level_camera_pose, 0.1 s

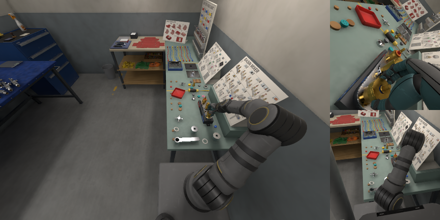R 330 628 499, 0 100 -1, 0 1 100, 31, tips 10 17 104, 21 61 105, 5 60 105. Base. Head 0 50. Camera 1517, 0 77 64, 100 0 0
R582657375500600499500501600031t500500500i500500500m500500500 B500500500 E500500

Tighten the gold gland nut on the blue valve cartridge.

R582657374500600500537500593016t505522494i498489497m500489497
